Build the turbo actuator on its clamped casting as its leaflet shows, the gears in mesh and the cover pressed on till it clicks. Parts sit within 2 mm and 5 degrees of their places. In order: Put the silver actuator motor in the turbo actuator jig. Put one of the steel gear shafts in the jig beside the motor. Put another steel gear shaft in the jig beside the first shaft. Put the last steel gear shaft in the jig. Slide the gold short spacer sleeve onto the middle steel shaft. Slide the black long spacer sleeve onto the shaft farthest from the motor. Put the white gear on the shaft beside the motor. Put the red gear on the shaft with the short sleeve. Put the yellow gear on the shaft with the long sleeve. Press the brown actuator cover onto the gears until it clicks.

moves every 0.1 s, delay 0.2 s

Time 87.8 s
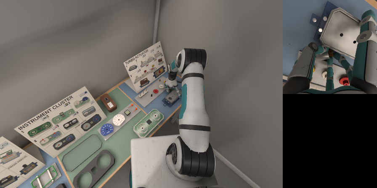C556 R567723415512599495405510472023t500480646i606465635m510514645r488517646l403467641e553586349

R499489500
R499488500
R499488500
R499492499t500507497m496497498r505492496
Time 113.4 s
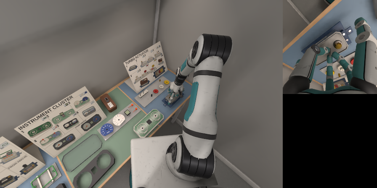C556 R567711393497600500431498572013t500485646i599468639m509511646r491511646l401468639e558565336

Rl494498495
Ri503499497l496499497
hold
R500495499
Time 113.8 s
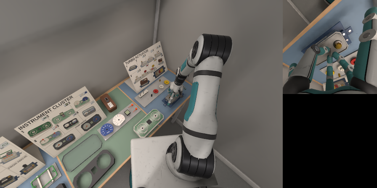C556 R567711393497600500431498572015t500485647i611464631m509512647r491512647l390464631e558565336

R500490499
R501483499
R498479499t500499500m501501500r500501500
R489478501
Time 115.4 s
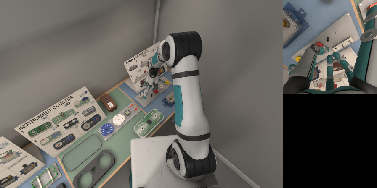C556 R516701403500600499431500572017t500484647i612463629m510513647r491513647l387464629e530564335

R489529501
R497522499
R500513499
R501507499
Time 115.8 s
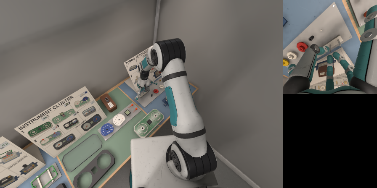C556 R507710404500600500431500572017t500484647i612463629m510513647r491513647l387464629e525571339

R501504499
hold
hold
hold
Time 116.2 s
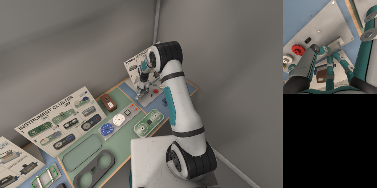C556 R506715404500600500431500572017t500484647i612463629m510513647r491513647l387464629e524574341

hold
hold
R502499499
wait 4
Rt500502500m498498500r501498500
Rt500505500m497495500r503495500
Rt500505500m496495500
Rt500504498m497496498r502497498
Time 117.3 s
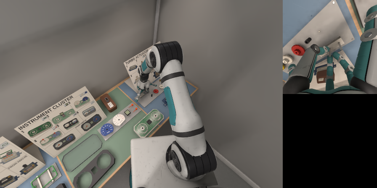C556 R506715404500600500431500572013t500486647i612463629m508512647r492512647l387464629e525574341

Rt500513493i496501503m492489493r508490493l502500502
Rt500502499i501500500m498497498r502498498l500499500
Rt500507497i497501503m495494496r505494497l502500502
Rt500513492i495502504m491489492r508489493l505502504
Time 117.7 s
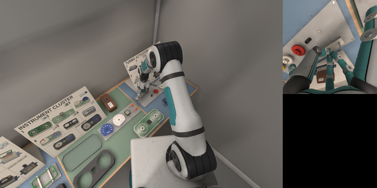C556 R506715404500600500431500572002t500491645i611464631m505507646r494507645l388464630e525574341

Rt500515490i494502505m491488491r509488491l507503507
R501496499t500513491i494502505m492490492r508490492l506502505
R501493499t500510493i494502505m494492494r507492493l506502505
R501488499t500508495i494502504m494493495r506493495l506502505
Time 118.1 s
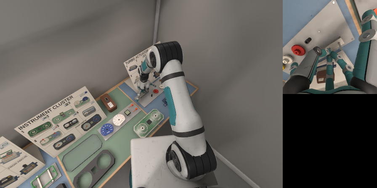C556 R506715404500600500431500572000t500492645i606466635m505506646r494507646l394466635e525574340

R503482499i494502504m495494495l506502504
R508475498i494502504m494494495l504501502
R516471498i493502504l502501501
R530473497i493502504l504501502
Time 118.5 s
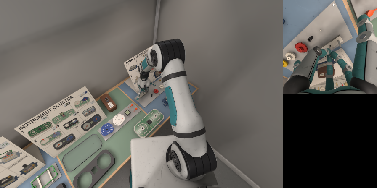C556 R507709404500600500431500572001t500491645i599468640m505506646r494507646l401468640e525571339

R542478496l506502503
R549485495i495502502m495494496r506493495
R552491495t500508495l505502503
R552495495l504501502
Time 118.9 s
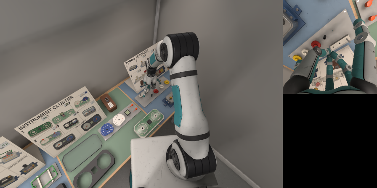C556 R524698403500600500431499572001t500492645i591470644m505506646r494507646l407470643e535561334

R552497495
R552499495r506494495
R552500495t500507496
R552500495m495495496r505494495
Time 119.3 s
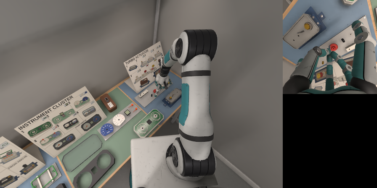C556 R543697401499600500431499572001t500492645i589471645m505506646r494507646l410471645e543559333

R551500495
R545504496
R537507497
R523510497
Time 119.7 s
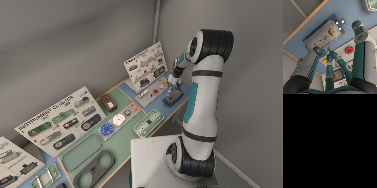C556 R567698399499600500431499572002t500491645i589471645m505506646r494507646l410471645e556559332

R509510498t500508495m494494495r506493495
R502506499
hold
R500499499
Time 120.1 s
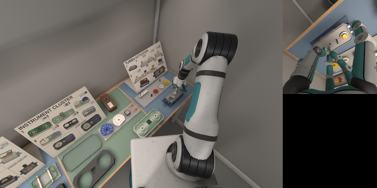C556 R573702399500600500431500572001t500491645i589471645m505506646r494507646l410471645e559562333

hold
hold
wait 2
R499499500
hold
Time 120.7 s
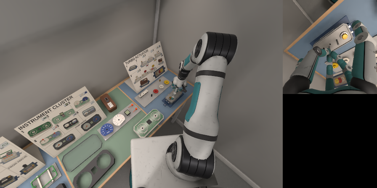C556 R573702399500600500431500572001t500491645i589471645m505506646r494507646l410471645e559562334

hold
hold
R501505498501500501500
R501510497502500502500
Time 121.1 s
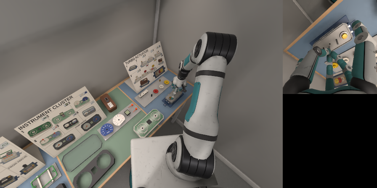C556 R573702399500600500431500572001t500491645i589471645m505506646r494507646l410471645e559562334

R500509498
R500505499501500501500
R500503499
R500503498
